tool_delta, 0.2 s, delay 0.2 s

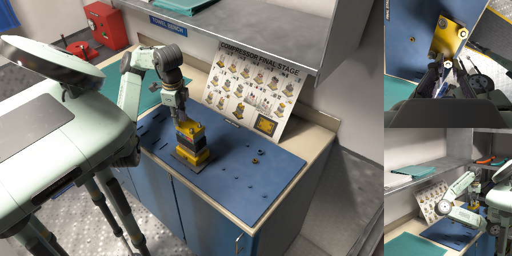R -109 700 760, 0 100 0, -35 0 -94, 18. Base. Camera 912, -6 70 71, 100 9 0

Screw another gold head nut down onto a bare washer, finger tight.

R500499500500500599491 B500500500
